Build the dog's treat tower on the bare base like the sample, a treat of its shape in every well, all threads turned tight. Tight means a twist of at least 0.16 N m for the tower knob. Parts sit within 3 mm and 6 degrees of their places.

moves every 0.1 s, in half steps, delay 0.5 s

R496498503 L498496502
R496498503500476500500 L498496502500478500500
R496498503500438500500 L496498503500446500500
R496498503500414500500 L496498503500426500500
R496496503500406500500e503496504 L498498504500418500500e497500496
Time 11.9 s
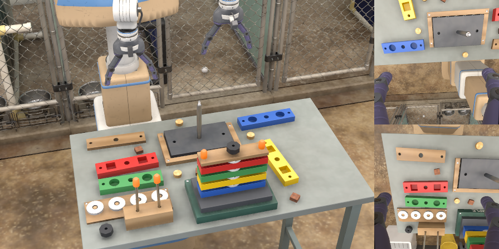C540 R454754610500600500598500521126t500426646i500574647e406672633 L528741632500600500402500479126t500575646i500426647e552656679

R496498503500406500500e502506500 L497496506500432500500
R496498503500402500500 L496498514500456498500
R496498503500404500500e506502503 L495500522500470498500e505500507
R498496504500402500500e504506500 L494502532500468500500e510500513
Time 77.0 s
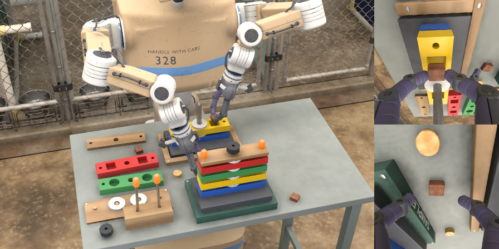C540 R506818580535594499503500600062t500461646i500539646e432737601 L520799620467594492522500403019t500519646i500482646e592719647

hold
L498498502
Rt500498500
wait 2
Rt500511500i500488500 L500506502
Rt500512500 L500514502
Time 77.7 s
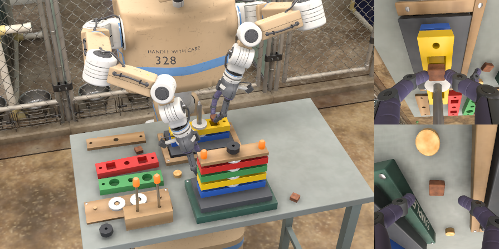C540 R506818580534594499504500600062t500461646i500539646e433737601 L520799620467594492522500402019t500519646i500482646e592719647

Rt500512500i500488500 L500516502
Rt500502500i500497500 L500510502
R498506504t500505499i500492498 L498504502
R498516504t500501500i500498500
R498520502t500505499i500494499
R500518502t500501500i500500501
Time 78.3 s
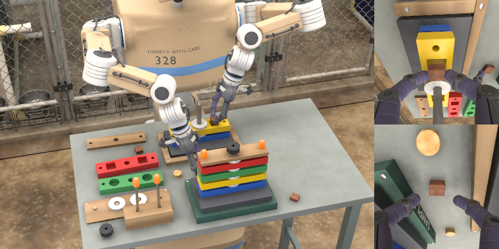C540 R506818580534594499504500600044t500470646i500530647e433737601 L520801620467594493522500402019t500519646i500482646e592720646

R500510502t500504499i500494499
Rt500499501i500501501
hold
Ri500503501
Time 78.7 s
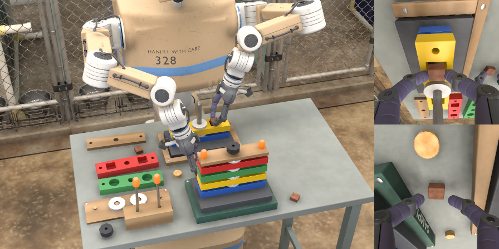C540 R506821580534594499504500600033t500474646i500524646e433739601 L520803619467594492522500402019t500519646i500482646e591721645

Rt500505500i500496500 Lt500494498i500509497
Lt500498499i500503499
Rt500505500i500495500 L500498502500500502500t500501500i500499500
Rt500504500i500495500 Lt500503500i500497500
Rt500503499i500496499 L500498502500500500500t500505500i500495500
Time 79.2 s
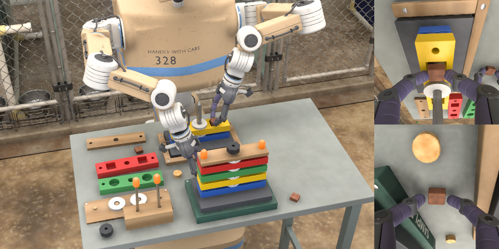C540 R506822580534594499504500600032t500475646i500523647e433740601 L520803619467594492522500402019t500519646i500482646e591721645

Rt500506498i500491497 Lt500508500i500492500
Rt500508497i500487495 Lt500506500i500494500
hold
Rt500509497i500487496
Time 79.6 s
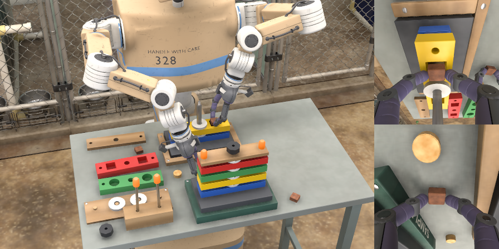C540 R506822580534594499504500600023t500480646i500520647e433740601 L520803619466594492522500402023t500520646i500480646e592721646

Ri500488496
hold
hold
hold
